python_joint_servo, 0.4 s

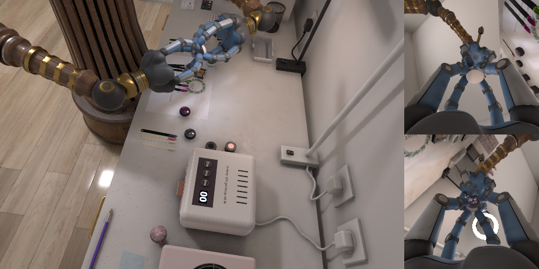R joints 52 38 -90 79 133 -60 -103, 642 33 916, 0 100 0, -4 0 100, 29, tips 0 -25 178, 35 -3 181, 1 23 177, -15 2 175. L joints 59 23 -68 80 111 -83 -80, 624 69 918, 0 -100 1, -19 -1 -98, 32, tips 0 28 179, 18 -1 179, -1 -24 180, -37 0 180. Torso joints 391. Camera 1131 -360 1442, -40 38 -84, 61 79 7
right.servo_j([0.916, 0.656, -1.570, 1.377, 2.325, -1.046, -1.789])
right.gripper.move(0.029)
right.move_thumb(0.000, -0.025, 0.178)
right.move_index(0.035, -0.003, 0.181)
right.move_middle(0.001, 0.023, 0.177)
right.move_ring(-0.015, 0.002, 0.175)
left.servo_j([1.037, 0.396, -1.183, 1.404, 1.944, -1.457, -1.389])
left.gripper.move(0.032)
left.move_thumb(0.000, 0.028, 0.179)
left.move_index(0.018, -0.001, 0.179)
left.move_middle(-0.001, -0.024, 0.180)
left.move_ring(-0.037, 0.000, 0.180)
torso.move(0.391)

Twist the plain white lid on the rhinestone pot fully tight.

right.servo_j([0.917, 0.659, -1.573, 1.380, 2.326, -1.042, -1.776])
right.gripper.move(0.014)
right.move_thumb(0.000, 0.006, 0.158)
right.move_index(-0.016, 0.000, 0.146)
right.move_middle(0.000, -0.017, 0.148)
right.move_ring(0.019, 0.000, 0.148)
left.servo_j([1.038, 0.396, -1.184, 1.407, 1.939, -1.455, -1.395])
left.gripper.move(0.018)
left.move_thumb(-0.002, -0.007, 0.156)
left.move_index(-0.020, 0.008, 0.151)
left.move_middle(0.001, 0.018, 0.151)
left.move_ring(0.014, 0.001, 0.147)
